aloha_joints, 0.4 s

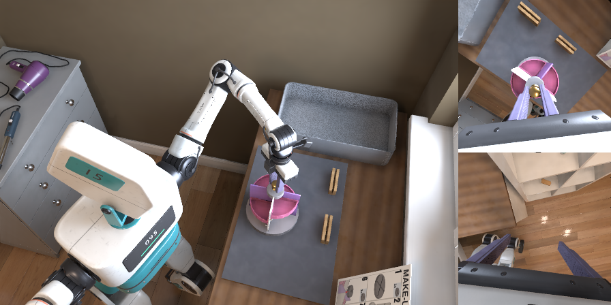R joints -24 130 36 99 -53 89 -151, 419 -336 237, 0 0 -100, 0 -100 0, 128. L joints 11 119 5 117 -57 91 92, 318 396 214, 0 0 -100, 91 -41 0, 27. Torso joints 278. Base. Camera 612 -233 1418, -34 44 -83, 81 58 -2
[0.192, 2.071, 0.093, 2.043, -0.997, 1.596, 1.602, 0.21, -0.418, 2.277, 0.625, 1.724, -0.929, 1.557, -2.627, 1.00, 0.278, 0.000, 0.000, 0.000]

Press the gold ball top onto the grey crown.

[0.191, 2.054, 0.070, 2.061, -1.022, 1.574, 1.609, 0.00, -0.421, 2.281, 0.626, 1.722, -0.928, 1.556, -2.627, 1.00, 0.278, 0.000, 0.000, 0.000]
